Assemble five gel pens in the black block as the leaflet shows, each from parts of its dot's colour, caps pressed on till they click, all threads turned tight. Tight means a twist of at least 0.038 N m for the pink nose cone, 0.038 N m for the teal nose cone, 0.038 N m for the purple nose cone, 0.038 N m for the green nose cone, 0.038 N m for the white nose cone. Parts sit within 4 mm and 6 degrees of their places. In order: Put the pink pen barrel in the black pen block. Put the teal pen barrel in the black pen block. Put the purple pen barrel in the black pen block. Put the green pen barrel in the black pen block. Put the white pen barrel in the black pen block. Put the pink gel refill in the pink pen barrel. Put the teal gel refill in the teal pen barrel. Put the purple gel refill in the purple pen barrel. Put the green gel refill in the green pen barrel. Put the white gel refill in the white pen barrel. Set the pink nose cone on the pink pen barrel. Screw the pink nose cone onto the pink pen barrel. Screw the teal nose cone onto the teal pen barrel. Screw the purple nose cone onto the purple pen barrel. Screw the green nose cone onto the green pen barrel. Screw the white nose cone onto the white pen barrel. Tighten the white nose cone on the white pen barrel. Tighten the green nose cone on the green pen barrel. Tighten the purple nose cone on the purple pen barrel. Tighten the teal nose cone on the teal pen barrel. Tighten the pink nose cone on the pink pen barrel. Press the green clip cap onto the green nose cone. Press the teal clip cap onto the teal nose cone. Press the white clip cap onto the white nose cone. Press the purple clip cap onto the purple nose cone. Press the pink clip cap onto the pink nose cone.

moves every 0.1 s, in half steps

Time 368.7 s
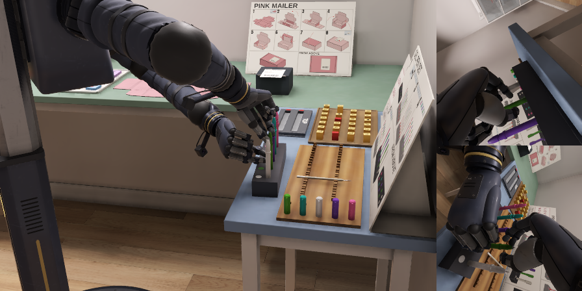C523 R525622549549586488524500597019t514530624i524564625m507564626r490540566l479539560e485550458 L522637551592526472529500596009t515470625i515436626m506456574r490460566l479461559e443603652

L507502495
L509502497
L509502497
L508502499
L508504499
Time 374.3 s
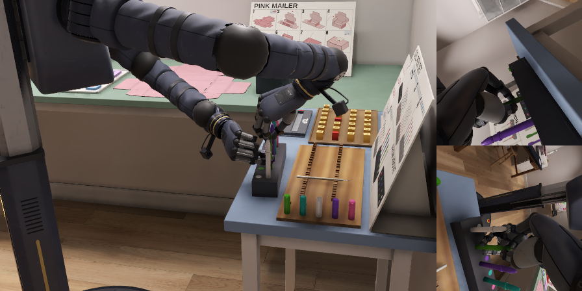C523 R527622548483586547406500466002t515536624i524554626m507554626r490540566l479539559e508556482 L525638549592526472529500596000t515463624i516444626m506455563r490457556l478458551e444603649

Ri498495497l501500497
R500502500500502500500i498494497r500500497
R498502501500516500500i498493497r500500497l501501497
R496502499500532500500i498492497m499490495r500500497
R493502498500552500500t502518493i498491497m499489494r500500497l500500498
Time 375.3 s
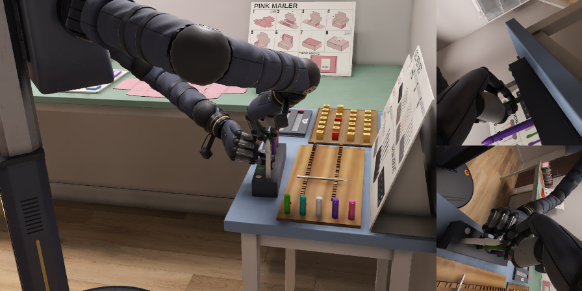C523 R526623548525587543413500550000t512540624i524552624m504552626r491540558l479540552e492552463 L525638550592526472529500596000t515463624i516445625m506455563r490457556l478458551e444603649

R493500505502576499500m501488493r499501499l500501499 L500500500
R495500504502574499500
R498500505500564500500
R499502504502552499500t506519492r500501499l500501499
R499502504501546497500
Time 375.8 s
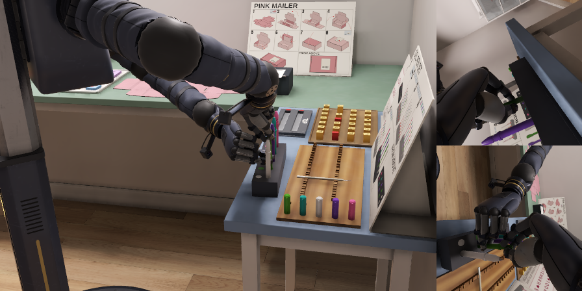C523 R525623548545587521457500590000t511541623i524552624m503554627r490542557l478542551e481547455 L525638550592526471529500596000t515463624i516445625m506455563r490457556l478458551e444603649

R499500504501542497500
R499500504502538499500m502487493r500501499
R501500504500536500500
R501500504500536500500
R501500504500538500500
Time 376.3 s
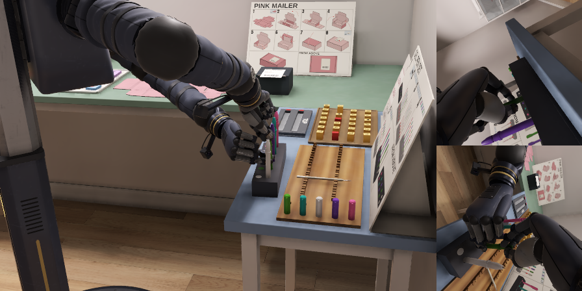C523 R525623548549587504491500600000t510542623i524550623m505557627r490543556l478542550e480547455 L525638550592526472529500596000t515464624i516445625m506455563r490457556l478458551e444603649

R501500504499542498500
R503500503499546498500t508518493i498496499
R503500503501544497500t506514495i499498499m500487494
R505500502501528497500t502504499i499500500m500495498 Lt506465482i507534480
Rt499498500i500502500m500501500
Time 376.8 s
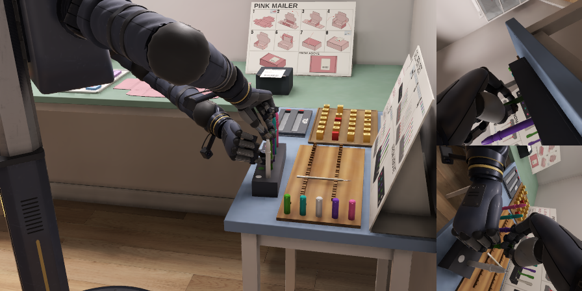C523 R525622549548587489523500597000t511542623i523548622m505559628r490543556l478542550e484550457 L526638550592526472529500596000t516464624i516445625m506455563r490457556l478458551e444603649

Rt499497500i501504501m500502500
Rt500496500i501506501m500502499
Rt500495500i501507501m500503499
Rt502492501i502515503m500507498r500500503l500498504
Rt503492501i501518503m501505497r500499503l500499503
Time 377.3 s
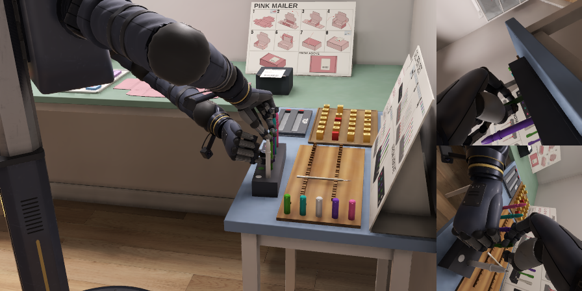C523 R525623548549587488523500597011t511534623i523554622m505566627r490542557l478541552e484550457 L526638550592526472529500596000t516464624i516446625m506455563r490457556l478458551e444603649

Rt504494501i502520504r500498507l501498506
Ri500517503m501499499r500499504l500499502
Ri500500501m501498500r500499503l501498503
Ri499494500r500500502l501499503
Rt501499500m500498500
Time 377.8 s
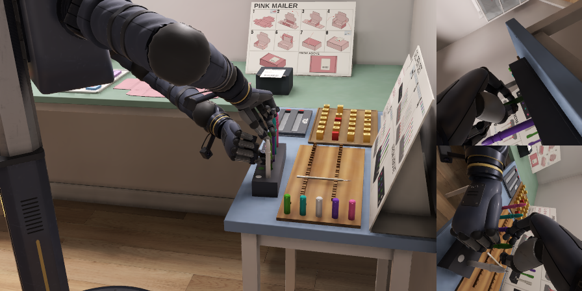C523 R525623548549587488523500597021t514530624i524567626m507565625r490541563l479539558e484550457 L525638549592526472529500596000t516463624i516445625m506455563r490457556l478458551e444603649

Ri500496499r500500502
Rr500500502l500500501
hold
hold
Rr500500501
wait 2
R499502498500484500500
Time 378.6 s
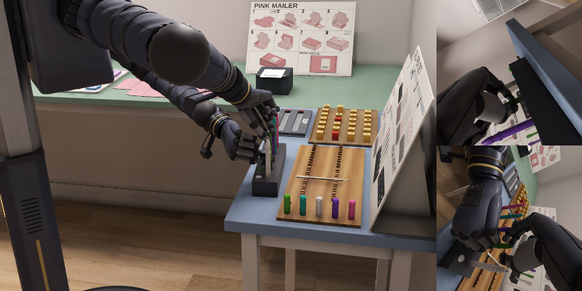C523 R525623549549587489521500598020t515529624i524564625m506564625r490541566l479539559e484550457 L525638550592526472529500596000t516463624i516445625m506455563r490457556l478458551e444603649

R499502496500468500500
R501500496500462500500
R501498497500460500500
R503498497500460500500
R503500497500462500500
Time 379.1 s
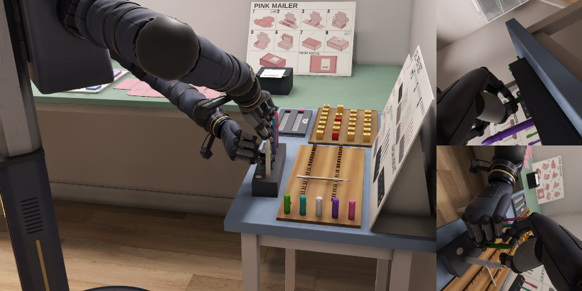C523 R525623548550587505489500599020t515529624i524564625m506564625r490541566l479539559e480547455 L525638550592526472529500596000t516463624i516445625m506455563r490457556l478458551e444603649

R501500497500464500500
R501500497500464500500
R501500497500464500500
R502500499500464500500
R502500499500452500500
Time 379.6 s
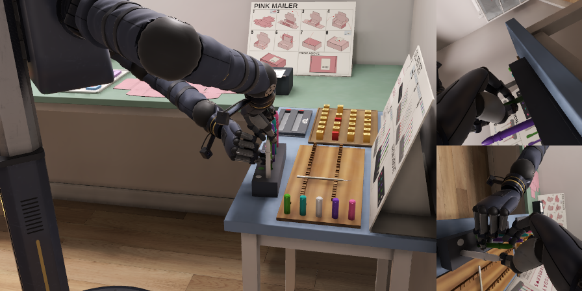C523 R526623548544587523452501588020t515529624i524564625m506564625r490541566l479539559e481547455 L525638550592526472529500596000t516463624i516445625m506455563r490457556l478458551e444603649

R504500499500436500500
R506498498500428500500
R506500498501418502500
R506502498501408502500
R508502499500404500500e575532569
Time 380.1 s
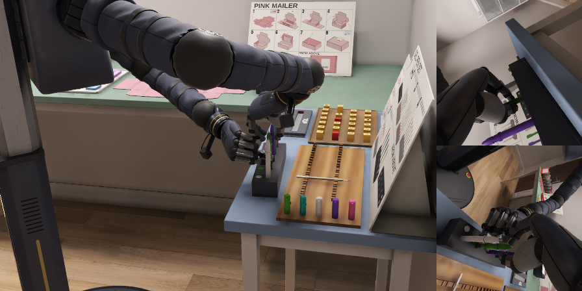C523 R526622548515586549405499530019t515529624i524563625m506564625r490541566l479539559e493554464 L525638549593525472529500596000t516463624i516445625m506455563r490457556l478458551e444604648

R507502502497412499500t500504500i500498501m500496500e569524571
R505500502497448499500
Ri500496500m500496500
Rt500503500i500494499m500496500
Rt500503500i500494500m500496500
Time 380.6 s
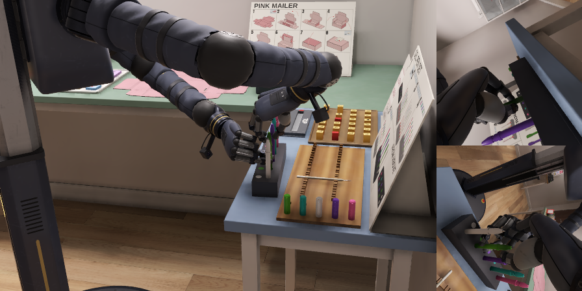C523 R527622549499586550400500499009t515534624i524558625m506559625r490541566l479539559e502557473 L525638550592526472529500596000t516463624i516445625m506455563r490457556l478458551e444603649

Rt500503500m500495500
Rt500503500m500495500
Rt500499500i500501499m500495500
Rt500501500i500498500m500500499
Rt501509497i499494498m500497498r500500499l500501499
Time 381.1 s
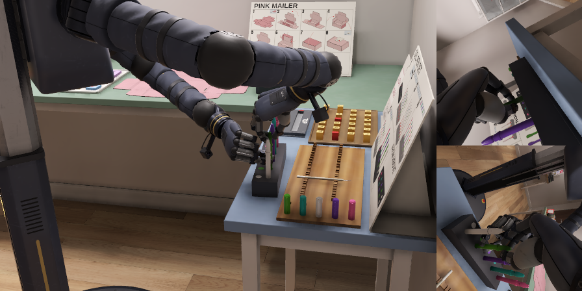C523 R527622549499587550400500499005t515535624i524556626m506555625r490541566l479539559e502557473 L525638550592526472529500596000t516463624i516445625m506455563r490457556l478458551e444603649

Rt501516494i498491497m499495496r500500497l501500497
Rt501509497i499495498m500496498
R500500500500502500500t501510497i499495498m500495498r500500497l501500497
R498500501500518500500t501511497i499494498m500494498r500500497l500500497
R496500501500538500500t501512496m499493497
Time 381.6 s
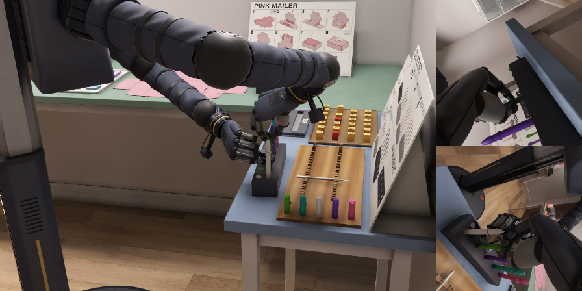C523 R527622549504587550400500509001t515538624i524553625m506555625r491540561l479539555e501557472 L525638550592526472529500596000t516464624i516445625m506455563r490457556l478458551e444603649

R494500500500556500500t501513496i498493498r500500497l500500498
R492500501500566500500t502514495m499492496r500500497l500501498
R492500503502572499500t503515495i498493497m500492496
R495500504502574499500t504517494i498493497m500491496r499501498
R495502504500572500500t505519493i498492497m500490495r499501498l500501499
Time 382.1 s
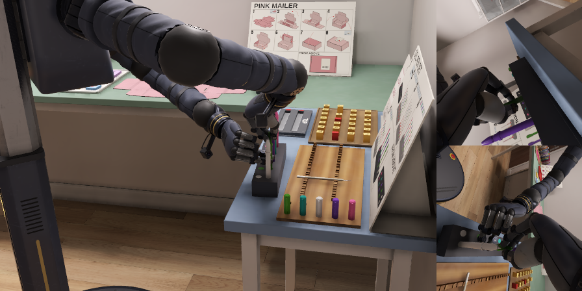C523 R526623549533587536426500567000t513538624i524551624m506555625r490541558l479540552e488551460 L525638550592526472529500596000t516464624i516445625m506455563r490457556l478458551e444603649

R495502504500570500500
R497500503502560499500t506520492m499488494r500501499l500501499
R499502503502548499500r500501499l500501499
R499502504500542500500
R499502504500540500500
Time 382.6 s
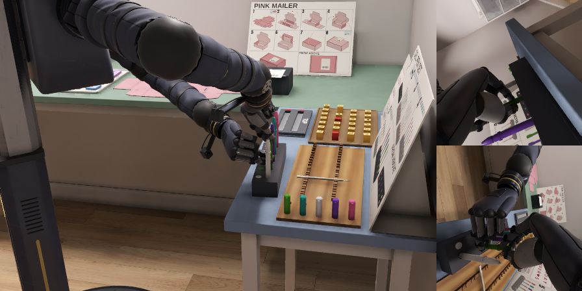C523 R526622549547587516467500595000t513539623i524550625m506555625r490542556l478541551e481547455 L525638549592526472529500596000t516464624i516445625m506455563r490457556l478458551e444603648

R499502504499538498500 Lt504465483
R501502502499536498500
R501502504500536500500t508519492r500501499
R501502504500540500500
R501502504500548500500 Lt505464482
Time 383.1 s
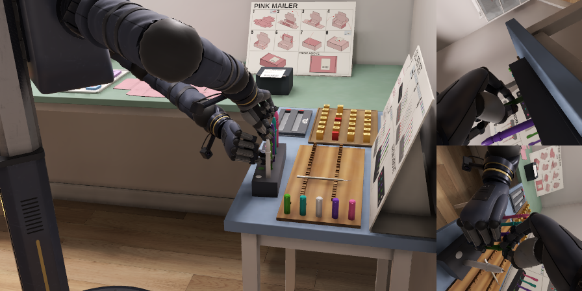C523 R525622549549587498503500600000t515539623i523548624m506555626r490543556l478542551e481548455 L525638549592526472529500596000t515464624i516446625m506455563r489457556l478458551e444603649

R503502503500552500500t507517494i498496498
R505500502499538498500t500507498i500499499m500494497
Rt496498501i501502501m500500499
R504502499t495495500i501503500m500502500
Rt496495500i500504500m500503500
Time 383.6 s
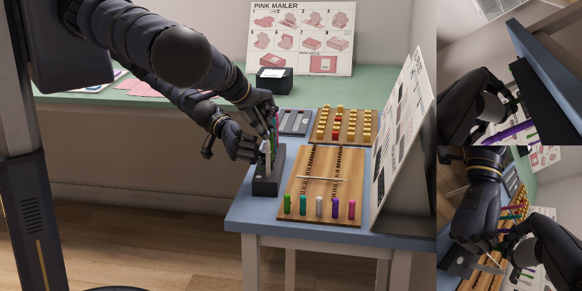C523 R525622549548587488524500597000t516538623i524550624m506557626r490543556l478542551e485551458 L526638549592526472529500596000t515464624i516446625m506455563r490457556l478458551e444603648

Rt497494500i500505500m500504500
Rt498490501i501511501m500508500r500499502l500499501
Rt500493501i501512502m500506500r500498506l501498505
Rt501496501i501512501r500499505l500499504
Ri499505501r500499503l501498504
